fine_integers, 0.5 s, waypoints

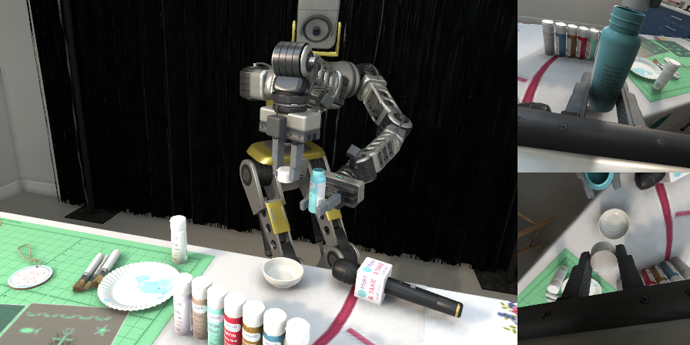R 508 -404 229, 0 0 -100, 97 26 0, 32. L 503 -327 136, 31 -94 -17, -95 -31 0, 31. Camera 1096 -808 481, -81 47 -34, 49 87 3
50791,-40426,22920,-19124,-24890,0,3159,50250,-32698,13630,15850,-11482,13310,3088

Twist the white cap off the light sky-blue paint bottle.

51654,-48909,12676,-20655,-23710,62,2644,50244,-32732,13638,15570,-11024,13385,2576
